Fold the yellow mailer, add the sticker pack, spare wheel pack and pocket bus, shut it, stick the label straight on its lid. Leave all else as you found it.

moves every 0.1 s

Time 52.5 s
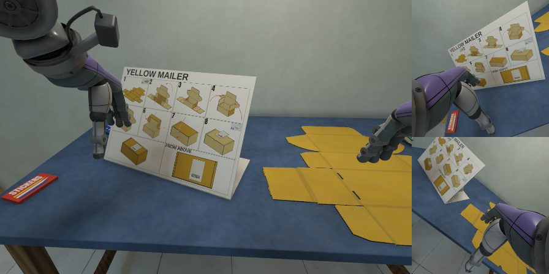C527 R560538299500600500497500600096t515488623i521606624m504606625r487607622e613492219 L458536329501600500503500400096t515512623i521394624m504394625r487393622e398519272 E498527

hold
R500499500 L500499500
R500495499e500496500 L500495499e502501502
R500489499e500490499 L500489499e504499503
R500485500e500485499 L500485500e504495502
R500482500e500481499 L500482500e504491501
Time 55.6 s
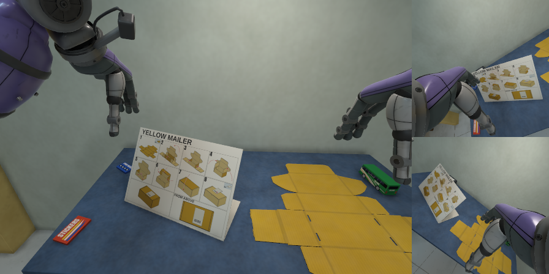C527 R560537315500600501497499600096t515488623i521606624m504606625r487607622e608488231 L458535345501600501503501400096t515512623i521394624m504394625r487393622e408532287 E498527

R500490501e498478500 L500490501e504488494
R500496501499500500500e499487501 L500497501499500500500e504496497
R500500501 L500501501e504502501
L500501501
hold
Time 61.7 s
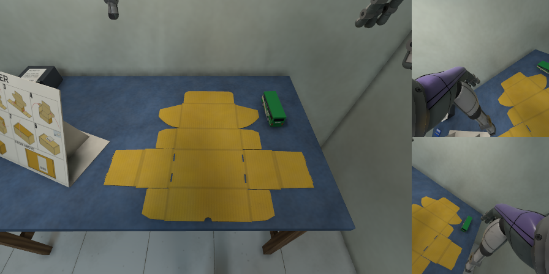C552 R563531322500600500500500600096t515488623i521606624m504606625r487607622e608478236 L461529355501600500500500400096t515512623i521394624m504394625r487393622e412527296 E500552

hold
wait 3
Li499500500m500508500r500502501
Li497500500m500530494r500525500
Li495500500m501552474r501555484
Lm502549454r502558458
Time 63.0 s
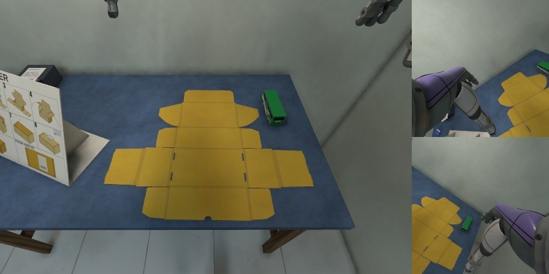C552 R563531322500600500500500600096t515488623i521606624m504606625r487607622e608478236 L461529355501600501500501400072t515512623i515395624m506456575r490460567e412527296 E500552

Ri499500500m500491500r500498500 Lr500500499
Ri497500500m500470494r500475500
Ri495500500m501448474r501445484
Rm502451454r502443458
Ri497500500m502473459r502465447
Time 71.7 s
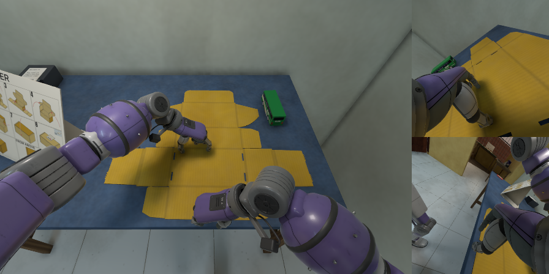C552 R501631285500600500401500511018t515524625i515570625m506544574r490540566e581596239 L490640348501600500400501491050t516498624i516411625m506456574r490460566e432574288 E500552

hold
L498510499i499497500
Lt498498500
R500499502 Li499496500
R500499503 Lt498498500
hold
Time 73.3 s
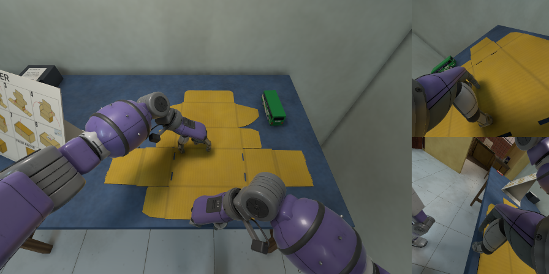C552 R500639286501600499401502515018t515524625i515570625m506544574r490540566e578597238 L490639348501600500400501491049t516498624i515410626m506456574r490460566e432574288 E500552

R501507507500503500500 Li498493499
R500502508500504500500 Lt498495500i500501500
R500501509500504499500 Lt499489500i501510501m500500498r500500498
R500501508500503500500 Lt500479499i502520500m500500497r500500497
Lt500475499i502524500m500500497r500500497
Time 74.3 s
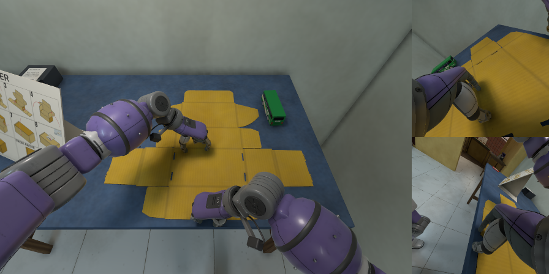C552 R500640289500600499402501521017t515524625i516568626m506544574r490540566e577598238 L490639349501600501400501491037t516489625i515418626m506456568r490460560e432574288 E500552

R501501504501501501500 Lt499504500i500496500
R502500504502501506500i498505501 Lt499505500i500495500m500500501r500500501
R503499504503500511500 Li500494500m500500503r500500503
R503499504503500512500 Lt499506500m500500504
R502499505503499510500i497505500e508497491 Li500493500m500500503r500501503
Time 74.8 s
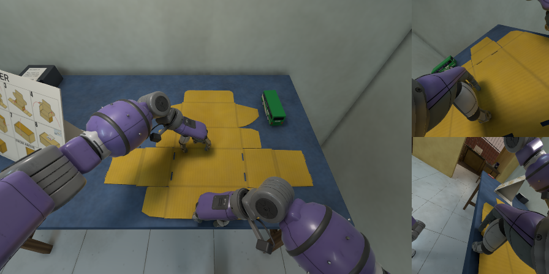C552 R500639289490599502403490520017t515524624i516569626m506544574r490540566e581596234 L490639349501600501400501491037t516489624i515418626m506456568r490459560e432574288 E500552

R502500505504496508500t499500500 Lm500500503
R501500505506494505500i497505500 Lt499507500r500500502
R500501505506493502500 Lr500500502
R500501505505492501500 Lm500500501
R500501505505492500500t497498500i498506500
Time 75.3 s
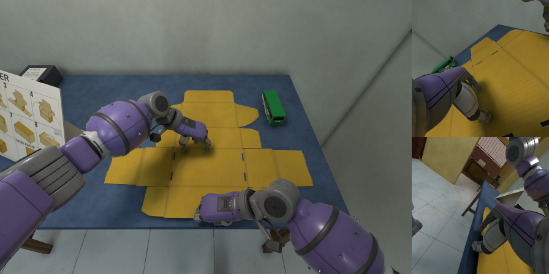C552 R500639290480598507402480509016t517525624i515569625m506544574r490540566e584594235 L490639349501600501400501491037t516489624i515418626m506456572r490459564e432574288 E500552

R500501504506493500500 Lm500500501r500500501
R500500503507493500500t497497500
R500500502508494499500
R500501501509494498500t496497500i501497500
R500500501509495498500t495497500i501496500
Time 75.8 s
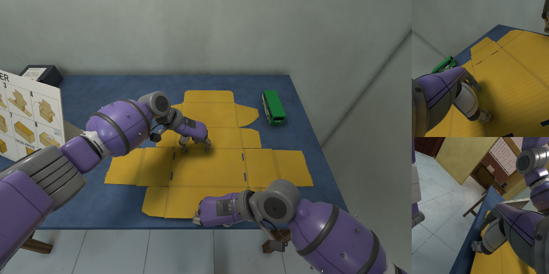C552 R500639290481597518402482492019t518525624i514574625m506544574r490540566e586593236 L490639349501600501400501491037t516489624i515418626m506456573r490460565e432574288 E500552

R500500501509497498500t494497500i501496500
R499500501509499498500t493497500
R499500501510499497500 Lm500500501
R500499502510500497500t492497500
R500498503510501498500
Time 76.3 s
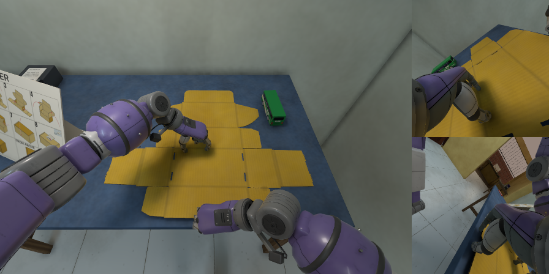C552 R500639289485593533401488487018t517524624i515570625m506543574r490540566e586593231 L490639349501600501400501491037t516489624i515418626m506456573r490460565e432574288 E500552

R500498503510502498500t492498500
R499497504510503499500 Li500495500
R499497504510503499500
R499497504511503499500t492499500
R500497505511504499500t492500500
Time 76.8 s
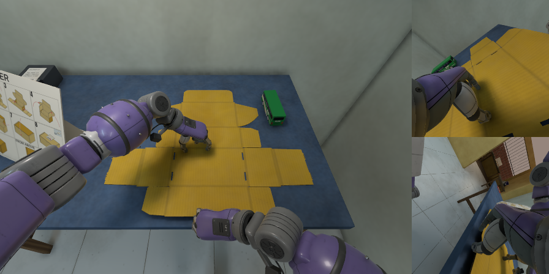C552 R500638289489587548401492491020t516522624i515570625m506543574r490540566e585594223 L490639349500600501400501491039t516489624i515415626m506456573r490460565e432574288 E500552

R500497505510504498500
R499497505509503498500
Rt492501499
hold
R500498504501500500500t492502499
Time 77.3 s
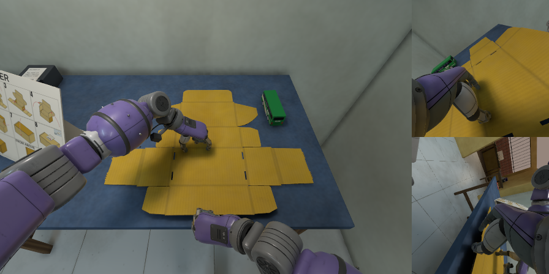C552 R500637290494580559400496495020t515522625i515570625m506543574r490540566e582595217 L490639349500600501400500491040t516490624i514413626m506456573r490460565e432574288 E500552

hold
Rt493502499
R499496507502501499500
R501487512505503497500t493502499
R503479517507504496500t493502499e489505497
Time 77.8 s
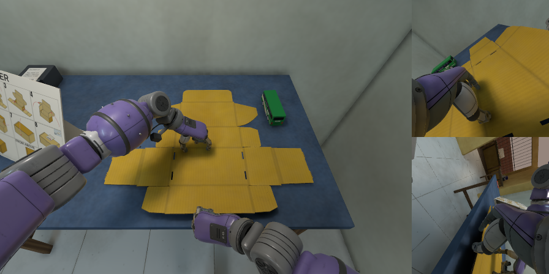C552 R501634291497578562400498498019t515523625i515570625m506543574r490540566e581595216 L490639349500600501400500491040t515490624i514412626m506456574r490460565e432574288 E500552

R505477523506502497500e494504507
R508479527501501499500t494501499
R511481530494500500500
R513484530488500500500t497498500
R513488527485500500500t497496501
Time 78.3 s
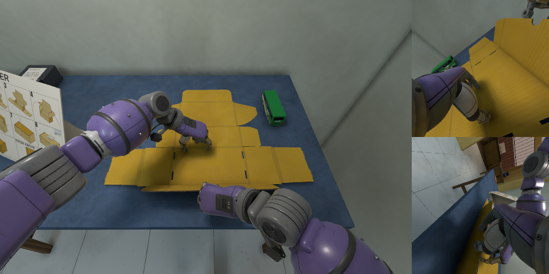C552 R505625302500580560400500500014t512528623i515570625m506543574r490540566e581596228 L490639349500600501400500491040t515490624i514412626m506456573r490460565e432574288 E500552

R512489526483500500500t498495501
R511491525482499499500t498494501
R511493526482499499500
R511495526482500500500t497494500
R511497525482500500500
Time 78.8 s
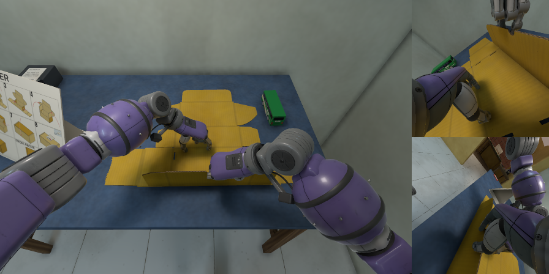C552 R511621314500596529400500500017t515524624i515570625m506543574r490540566e581593250 L490639349500600501400500491040t515490624i514412626m506456574r490460565e432574288 E500552

R511499526482500500500
R511501526484500500500
R513505528488500500500t497497500
R513508526493500500500t500503500i501495499m500500499
R509508520496500500500t501509499i501491498m500500497r500500497
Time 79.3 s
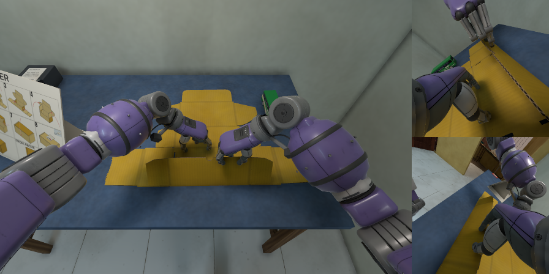C552 R518623326499600504400499500018t515524624i515569625m506543574r490540566e577588266 L490639349500600501400500491040t515490624i514412626m506456574r490460565e432574288 E500552

R505507513498500499500t501512497i502488497m500500497
R502507510498500499500t499506499i500496499m500500497r500500497
R500507510t498498500i499504501m500500497r500500497
R500508510499500500500m500500497
R499504504500500500500t498496501r500501498
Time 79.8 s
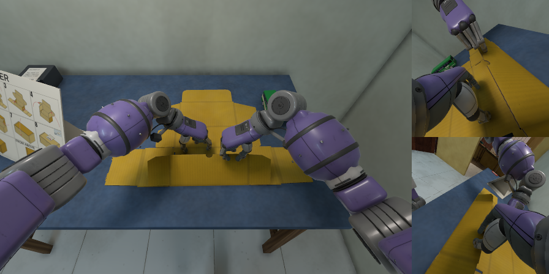C552 R519626331500600500400500500006t517532623i516561623m507544569r490541561e574586270 L490639349500600501400500491040t515490624i514412626m506456573r490460565e432574288 E500552

R497493490503500500500t498496502i499506502
R493487478506500500500t498495502m500500501r500500501e510509479
R488487471509500500500i499504501e510512473
R486492470512500500500t499498500m500500502r500499502
R488497475514500500500m500500502r500500502
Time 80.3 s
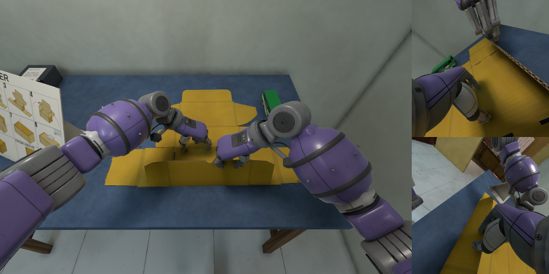C552 R515621322500599512400500500014t516526625i515567625m507543569r490541561e579590259 L490639349500600501400500491040t515490624i514412626m506456573r490460565e432574288 E500552

R489500479515500500500i500502500m500500502r500500502
R490502481515500500500t500499500m500500502
R490503482515499501500r500500501
R491505482516499501500m500500501r500500501
R491507481516500500500m500500501
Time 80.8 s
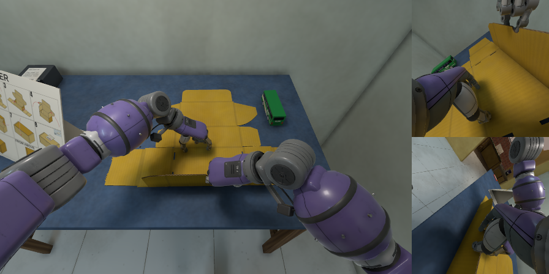C552 R509621310500591542400500500016t516525624i515569625m507543572r490541564e582594242 L490639349500600501400500491040t515490624i514412626m506456573r490460565e432574288 E500552

R490508481516500500500t500499500i500501500m500500502r500500502
R493498485513500500500
R501475491507500500500e502499489
R509463500500502501500
R516475508494507502500
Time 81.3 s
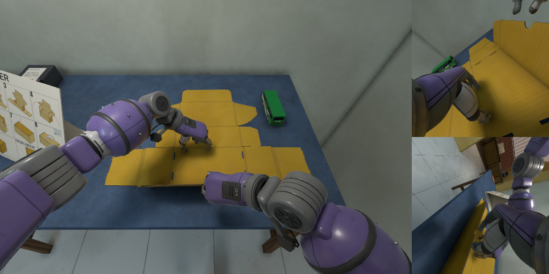C552 R508613304500582558400499501018t516524624i515570625m507543574r490541566e584595232 L490639349500600501400500491040t515490624i514412626m506456574r490460565e432574288 E500552

R521490514490512504500
R522495516489514505500
R521496517489514504500
R522496517489514504500
R523496517488515504500
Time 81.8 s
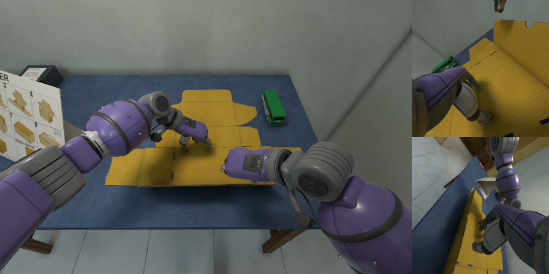C552 R520609311505591540404494527018t516524624i515570625m507543574r490541566e585593236 L490639349500600501400500491040t515490624i514412626m506456573r490460565e432574288 E500552

R523496516488515504500e497500510
R522496516489514504500
R522496517489514504500
R523496517489514504500
R522496516489514504500
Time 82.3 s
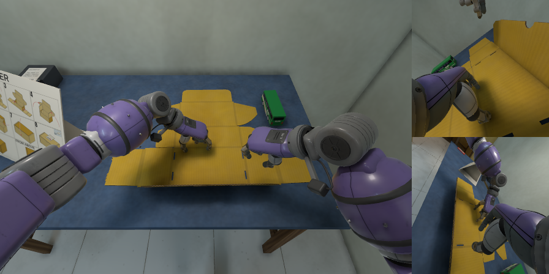C552 R533607319505598518415495553018t516524624i515570625m507543574r490541566e585592243 L490639349500600501400500491040t515490624i514412626m506456573r490460565e432574288 E500552

R522496516489514504500
R523496516489514504500
R521499518491514504500
R515506524495516502500
R509512529498518500500
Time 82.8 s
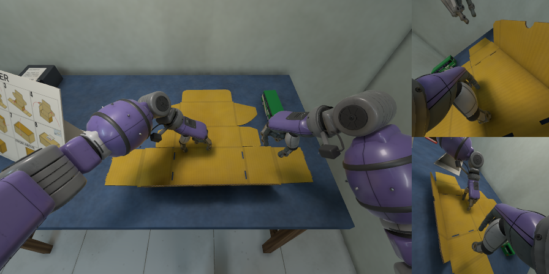C552 R544607328500600500434500575018t516524624i515570625m507543574r490541566e585591250 L490639349500600501400500491040t515490624i514412626m506456574r490460565e432574288 E500552

R507514531500518500500
R507515531501519499500
R507514531501519499500e481506511
R507514531501519499500
R507515531501518499500
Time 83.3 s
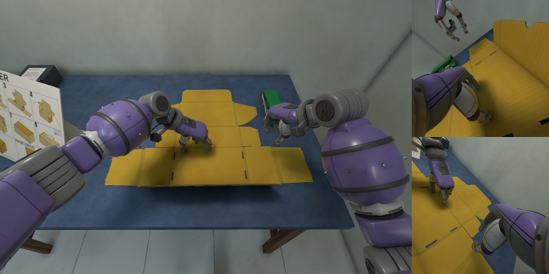C552 R549614344500600499464501593018t516524624i515570625m507543574r490541566e576593256 L490639349500600501400500491040t515490624i514412626m506456573r490460565e432574288 E500552

R507515532501518499500
R507514531501518499500
R506512527501516499500
R503507514501508499500
R500503505
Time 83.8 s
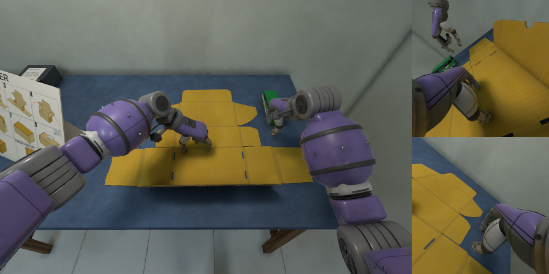C552 R552620357500600500491500600018t516524624i515570625m507543574r490541566e569592263 L490639349500600501400500491040t516490624i514412626m506456573r490460565e432574288 E500552

hold
R500501501500500500500
R501501499 L496512497
R502503494500501500500 L496509497
R503505490500502500500 L497506494e495500498
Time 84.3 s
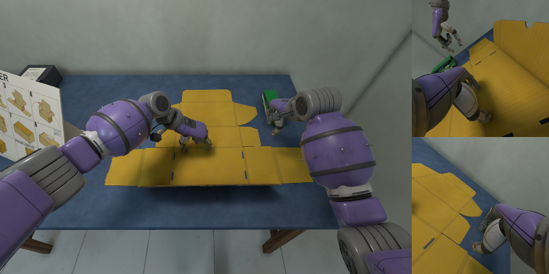C552 R552620356500600500492500600018t516524624i515570625m507543574r490541566e569593262 L490639349500600501400500491040t515489624i514412626m506456574r490460565e432574287 E500552

R504505488500502500500 L499506486
R505505488500502500500 L501506480
R505505487500503500500 L503506477
R505505487 L503506476
R504506488500502500500 L503506476t502498500i501503500m500500499
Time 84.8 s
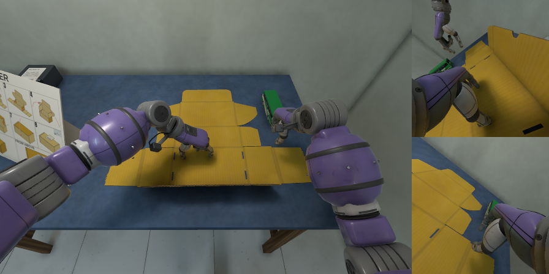C552 R555623349500600500496500600018t516524624i515570625m507543574r490541566e571596254 L491639341500600501400500491049t513497624i514409625m506456574r490460565e425576283 E500552

R504506488499502500500 L503506477t502496500i501505500m500500498r500500499
R504505487499502500500 L503506477m500500497r500500498
R504504490500502500500 L503507480t503497501i502502501r500500497
R502503495 L501509487t503499501
L500511493i502500500r500499500
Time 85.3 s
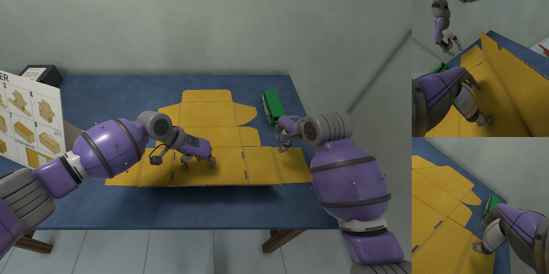C552 R557625343500600500499500600018t516524624i515570625m507543574r490541566e571597249 L493639332501600502400501491046t511496624i513412626m506456570r490460562e420578279 E500552

Lt504500500i502499500m500500501r500500501
R500501500
Lr500500501
Lm500500501r500500501
hold
Lm500500501r500500501
R500501500
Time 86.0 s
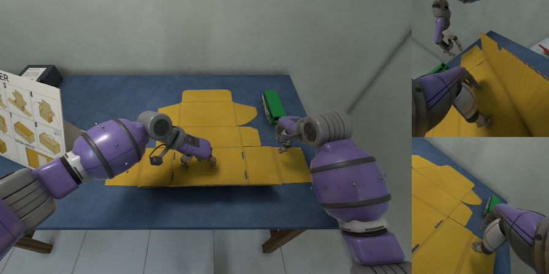C552 R557625343500600500499500600018t516524624i515570625m507543574r490541566e571597249 L493639332501600502400501491047t511496624i514412625m506456572r490459564e420578279 E500552

R501502500
Lm500500501
hold
R500500500
hold
L499507495i501498500
L499503495
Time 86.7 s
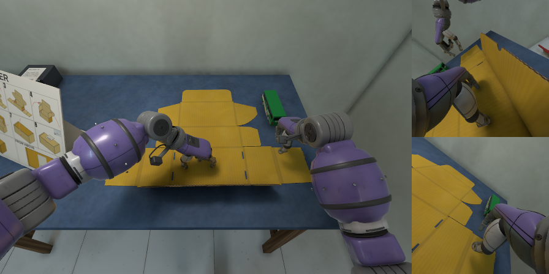C552 R557626343500600500499500600018t516524624i515570625m507543574r490541566e572597248 L493639331500600501400501491048t512496624i514411625m506456573r490459564e420578279 E500552

L499499496t504500500
L500495497
L505494494500502500500m500500501r500501502
L511498488500503500500t500501500i500499500
L514501483500503500500r500500501
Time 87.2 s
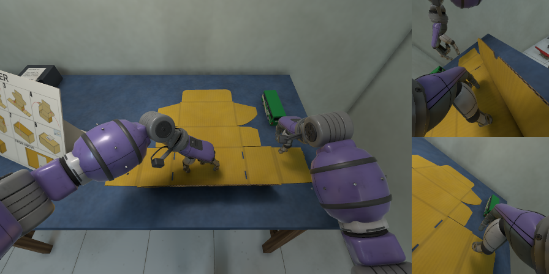C552 R557625343500600500499500600018t516524624i515570625m507543574r490541566e572597248 L496638327500600500400500494048t515496624i515410625m506456574r490460566e420578278 E500552

L514501483500503500500
L514500484500503500500
L514501483499503500500
L510501484499503500500e500501500
L504501486
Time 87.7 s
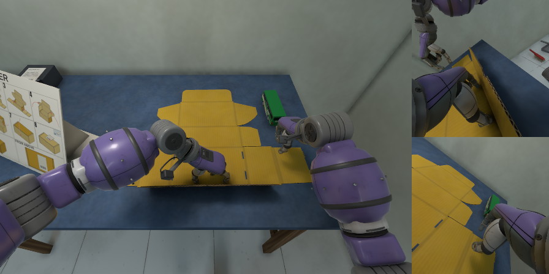C552 R557625343500600500499500600018t516524624i515570625m507543574r490541566e571597248 L502638318500600500400500500049t515497624i514409625m506456574r490460566e421580277 E500552

L500500492
hold
hold
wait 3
B499500500
B497500500
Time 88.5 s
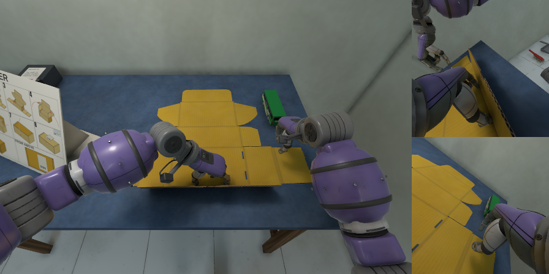C552 R557625343500600500499500600018t516524624i515570625m507543574r490541566e572597248 L502638316500600500400500500049t515497624i514409625m506456574r490460566e420580276 E500552

Li501500500 B495500500
B494500500
B493500500
B492500500
B491500500
